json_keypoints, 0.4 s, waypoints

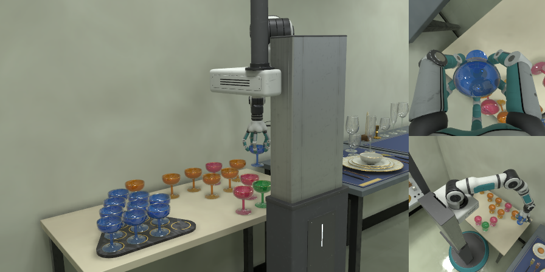R 535 -358 903, 0 0 -100, 0 100 0, 80, tips 0 -48 146, 44 -14 146, 28 39 146, -28 39 146, -45 -15 146. Base. Camera -978 1059 1398, 80 -57 -20, -59 -81 -3
{"arm": {"points": [535.2, -358.1, 1022.7, 535.5, -408.2, 902.8, 535.2, -308.4, 902.6], "thumb": [0.0, -48.1, 146.2], "index": [44.4, -14.5, 146.0], "middle": [28.0, 38.5, 146.4], "ring": [-28.5, 38.6, 146.4], "little": [-45.2, -14.5, 146.0]}, "base": [0.0, 0.0, 0.000]}

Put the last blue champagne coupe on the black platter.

{"arm": {"points": [490.4, -281.3, 1074.1, 490.0, -323.5, 954.1, 489.8, -238.7, 954.2], "thumb": [0.0, -33.4, 142.4], "index": [24.7, -8.2, 140.2], "middle": [14.7, 21.2, 140.7], "ring": [-15.6, 21.3, 140.6], "little": [-25.1, -8.9, 140.3]}, "base": [-0.1, -0.1, 0.000]}
